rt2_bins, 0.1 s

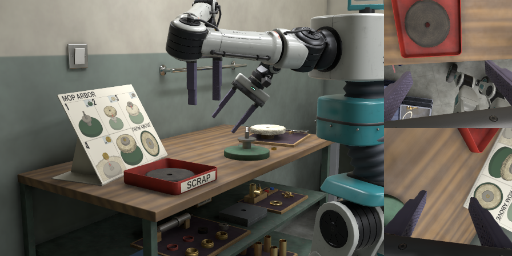R 494 194 965, 30 54 -78, 37 69 62, 75. L 320 371 1074, 0 0 -100, 50 -87 0, 128. Base. Camera -886 1054 1227, 87 -46 -17, -47 -88 -1

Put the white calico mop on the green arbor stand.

0 135 111 132 130 127 126 140 128 128 128 128 128 128 0 128 128 128
